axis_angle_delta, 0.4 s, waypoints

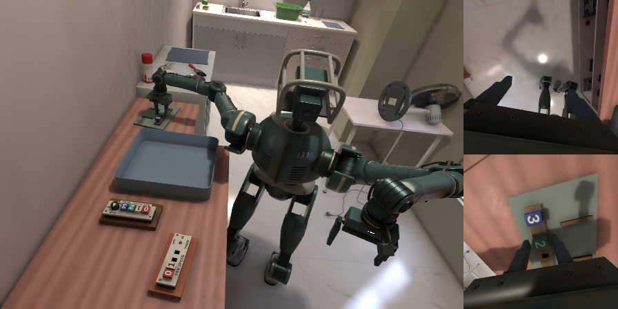R -109 -731 849, 0 0 -100, 21 -98 0, 43. L 418 270 1045, 0 0 -100, 0 -100 0, 110. Base. Camera 932 85 1630, -74 -27 -62, -42 90 12

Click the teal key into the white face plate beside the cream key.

right position: 0.0 0.0 0.0; gripper: 1.7
left position: 0.0 0.0 0.0
base: 0.0 0.0 0.0
